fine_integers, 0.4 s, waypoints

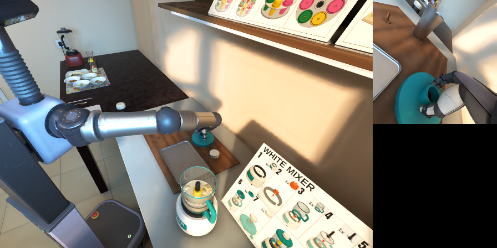R 532 -416 40, 0 0 -100, 76 65 0, 43, tips 13 10 105, 20 65 105, 5 66 106, -8 34 56. Base. Camera -191 -677 726, 70 35 -62, 44 -90 -1
53220,-41639,3973,-13168,-28478,-6,4284,1287,1005,10488,1971,6531,10534,504,6566,10551,-848,3377,5581,0,0,0

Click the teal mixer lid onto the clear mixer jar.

53215,-41630,3991,-12915,-28584,-16,2303,1289,1251,10492,1975,6174,10539,502,6208,10561,-848,3379,5635,0,1,-2
